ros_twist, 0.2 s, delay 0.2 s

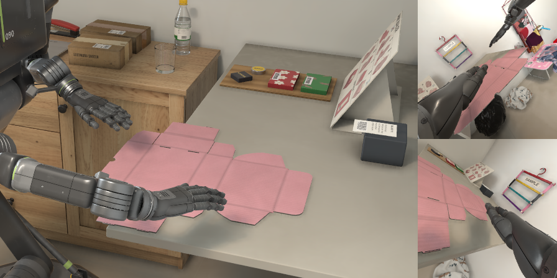R 605 -275 886, 24 33 -91, 55 73 41, 27, tips 61 102 75, 26 138 102, 4 148 107, -16 138 104, -38 118 90. L 265 21 886, 38 -14 -92, -87 29 -40, 30, tips 56 -104 75, 27 -143 97, 4 -153 102, -18 -145 97, -40 -123 85. Base. Camera 963 -1357 1680, -25 85 -46, 95 29 4

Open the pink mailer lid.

right_twist: {linear: {x: 0.004, y: 0.008, z: -0.089}, angular: {x: 0.00, y: 0.00, z: 0.00}}
right_gripper: {position: 0.030}
right_thumb: {thumb_x: -0.003, thumb_y: 0.000, thumb_z: 0.005}
right_index: {index_x: 0.000, index_y: 0.000, index_z: 0.000}
right_middle: {middle_x: 0.005, middle_y: 0.000, middle_z: 0.001}
right_ring: {ring_x: 0.000, ring_y: 0.000, ring_z: 0.000}
right_little: {little_x: 0.000, little_y: 0.000, little_z: 0.000}
left_twist: {linear: {x: 0.000, y: -0.003, z: -0.104}, angular: {x: 0.00, y: 0.00, z: 0.00}}
left_gripper: {position: 0.029}
left_thumb: {thumb_x: 0.000, thumb_y: 0.000, thumb_z: 0.000}
left_index: {index_x: 0.000, index_y: 0.000, index_z: 0.000}
left_middle: {middle_x: 0.000, middle_y: 0.000, middle_z: 0.000}
left_ring: {ring_x: 0.000, ring_y: 0.000, ring_z: 0.000}
left_little: {little_x: 0.000, little_y: 0.000, little_z: 0.000}
cmd_vel: {linear: {x: 0.000, y: 0.000}, angular: {z: 0.00}}
